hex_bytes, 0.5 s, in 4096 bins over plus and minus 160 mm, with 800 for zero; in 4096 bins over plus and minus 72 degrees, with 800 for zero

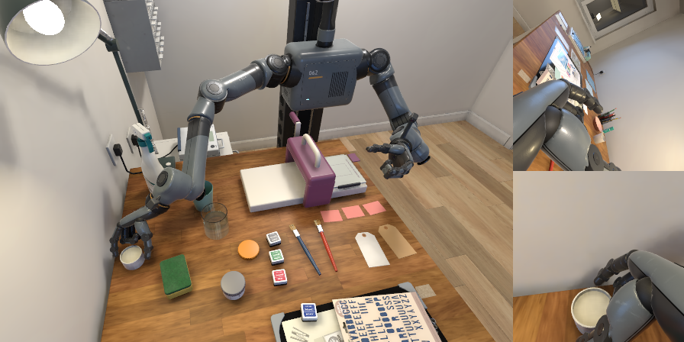R -338 664 413, -5 78 -62, -98 8 18, 48, tips 17 3 123, 27 90 125, 6 44 75, -13 40 66. L 337 486 581, -92 -20 -33, -30 -15 94, 51, tips 17 0 123, 28 -92 125, 6 -43 75, -13 -40 67. Camera 1446, 0 67 74, 100 0 0

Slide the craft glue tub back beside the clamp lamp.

8A27C06ED8008008007FB800800800800800800800800800800800800800800800800800800776800800800800800800800800800800800800
